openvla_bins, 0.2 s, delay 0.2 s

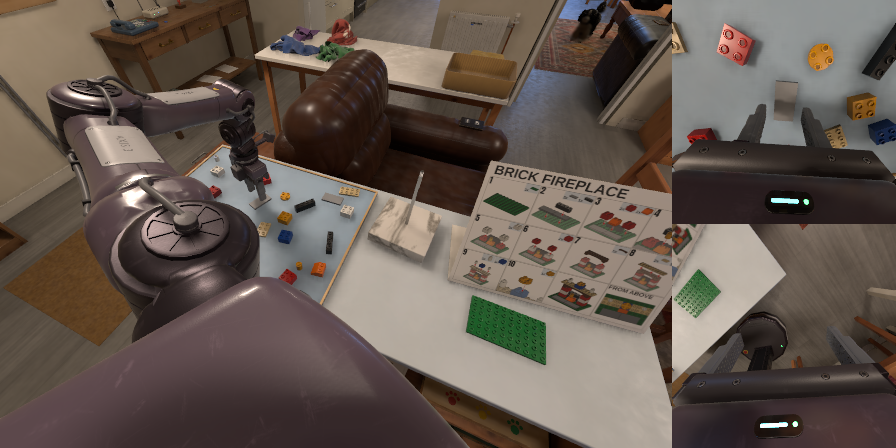R 517 237 168, 3 63 78, 51 66 -56, 110. L -238 -96 831, 0 64 77, 72 53 -44, 46. Base. Head 54 50. Camera 634, 0 -63 -77

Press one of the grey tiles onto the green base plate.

128 128 128 128 128 128 255 129 134 136 128 128 128 106 128 128 128 128 128
